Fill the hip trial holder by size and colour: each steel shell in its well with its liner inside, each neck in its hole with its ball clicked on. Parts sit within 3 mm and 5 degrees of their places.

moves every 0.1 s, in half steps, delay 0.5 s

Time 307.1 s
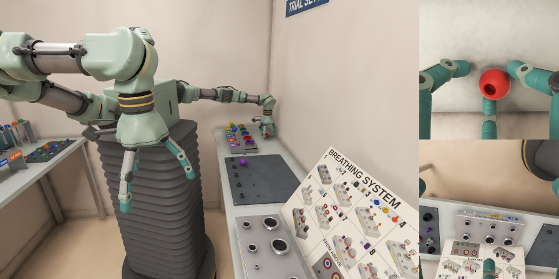C523 R465561349500600500531500595142t500418647i571541647m429541647e395501355 L587641595500600500446500584048t500532646i527484647m472484647e518568590

hold
Lt500494500i504498500m504502500
Lm504502500
Li502499500
Lm504503500
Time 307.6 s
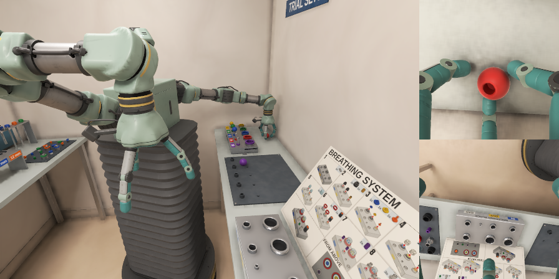C523 R465561349500600500531500595142t500418647i571541647m429541647e395501355 L587642595500600500440500580048t500532646i527484647m472484647e519568589

Lt500498500m505504499
Lm505504498
Lt500497500m505504498
Lt500496499m504504498
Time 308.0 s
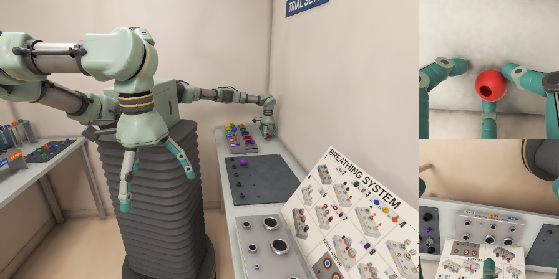C523 R465561349500600500531500595142t500418647i571541647m429541647e395501355 L587642595500600500441500580044t500525647i532482647m476486647e519568589

Lt500495498m502504498
hold
hold
Lt500506500m496498500
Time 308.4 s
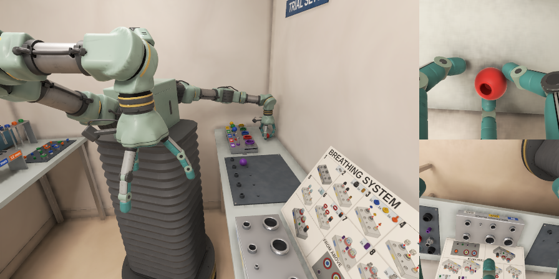C523 R465561349500600500531500595142t500418647i571541647m429541647e395501355 L587642595500600500441500580043t500526647i533481647m479487647e519568589

Lt500505499
Lt500504499m496498500
Lt500503500
Lt500501501m499500500
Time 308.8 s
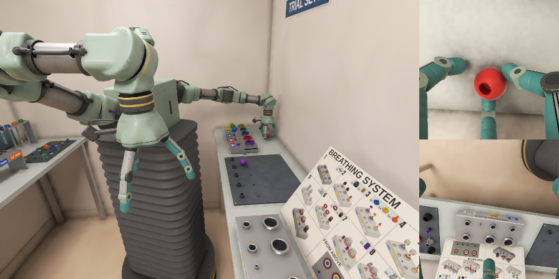C523 R465561349500600500531500595142t500418647i571541647m429541647e395501355 L587642595500600500441500580042t500524647i533481647m479487646e519568589

Lt500499501m501501500
hold
hold
hold
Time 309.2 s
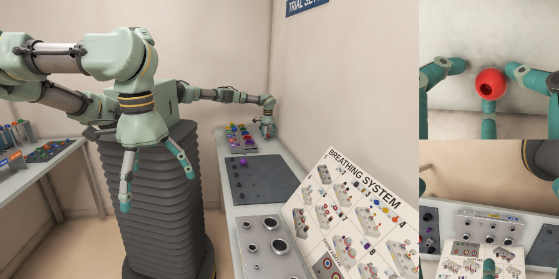C523 R465561349500600500531500595142t500418647i571541647m429541647e395501355 L587642595500600500441500580048t500529646i533481647m476485646e519568589

hold
L498496508
L500496514
L502496513
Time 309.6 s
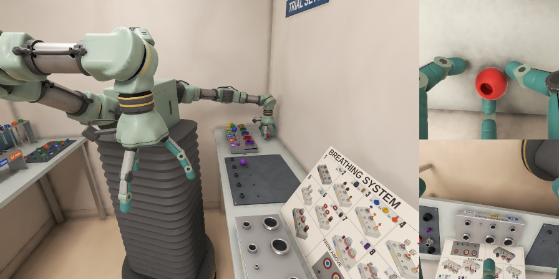C523 R465561349500600500531500595142t500418647i571541647m429541647e395501355 L587642595500600500441500580048t500529647i533481647m475486646e519568589

hold
hold
hold
Lt500496500m503502501
hold
